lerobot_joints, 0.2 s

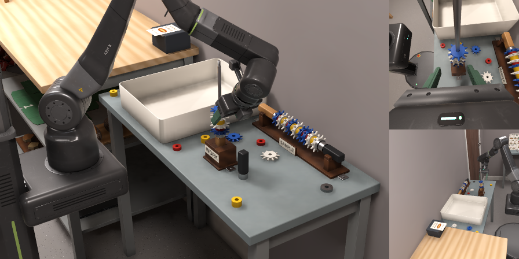R joints 37 41 78 32 88 44, 441 -213 178, 1 66 -76, 100 -2 0, 66. Torso joints 422. Base. Camera -380 -1478 979, 43 76 -49, 86 -51 -4
{"j1.pos": 37.3, "j2.pos": 41.3, "j3.pos": 78.3, "j4.pos": 31.8, "j5.pos": 87.9, "j6.pos": 44.5, "grip.pos": 60, "t1.pos": 422.4, "forward.pos": 0.0, "left.pos": 0.0, "turn_left.pos": 0.0}

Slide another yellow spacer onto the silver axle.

{"j1.pos": 41.8, "j2.pos": 45.1, "j3.pos": 76.2, "j4.pos": 30.2, "j5.pos": 88.1, "j6.pos": 41.0, "grip.pos": 40, "t1.pos": 422.4, "forward.pos": 0.0, "left.pos": 0.0, "turn_left.pos": 0.0}
